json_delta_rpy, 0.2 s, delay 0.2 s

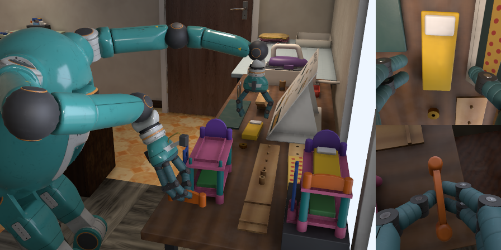R 496 -286 88, 51 -20 -84, -29 -96 5, 1, tips 0 -8 144, 12 9 146, -12 10 146. L 673 315 79, 0 0 -100, 98 -22 0, 74, tips 0 46 146, 12 -45 146, -12 -45 146. Base. Camera 611 -1115 599, -12 92 -37, 99 13 -1

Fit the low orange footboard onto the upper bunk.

{"right": {"position": {"x": 11.7, "y": 27.6, "z": 33.3}, "rotation": {"roll": -0.5, "pitch": -0.1, "yaw": 2.2}, "grip": 0.00}, "left": {"grip": 0.59}}
